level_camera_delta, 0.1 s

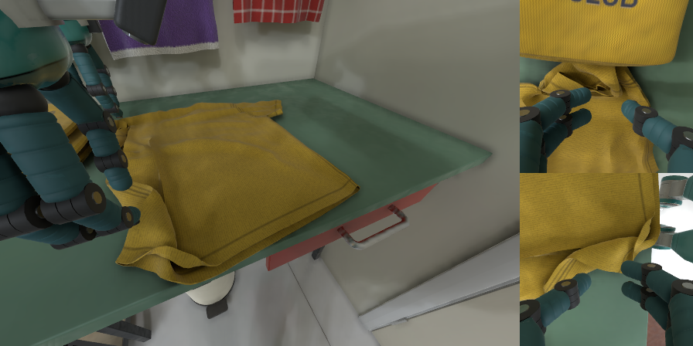R -125 114 99, 0 100 1, 37 1 -93, 29, tips 0 -24 145, 12 22 147, -12 23 147. L -270 120 317, -2 100 5, -39 -5 92, 29, tips 0 23 146, 12 -23 147, -12 -22 146. Base. Head -15 42. Camera 1043, 0 67 74, 100 0 0

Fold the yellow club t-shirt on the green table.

R499511494500509500498t500501500i500499500m500499500 L495508501500500500502t500501500i500500500m500498500 B500500500
